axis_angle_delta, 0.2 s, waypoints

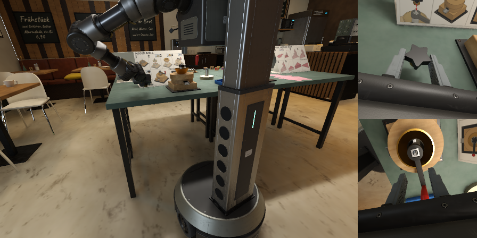R 462 -60 1032, 0 0 -100, 97 -23 0, 42. L 528 224 840, 77 -42 -48, -47 -88 2, 44. Base. Camera -562 578 1049, 80 -45 -40, -50 -86 -4

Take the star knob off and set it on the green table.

right position: 0.0 0.0 0.0
left position: -0.2 -0.3 -2.7; rotation: -0.13 -0.96 -0.24 1.8; gripper: 3.4
base: 0.0 0.0 0.0
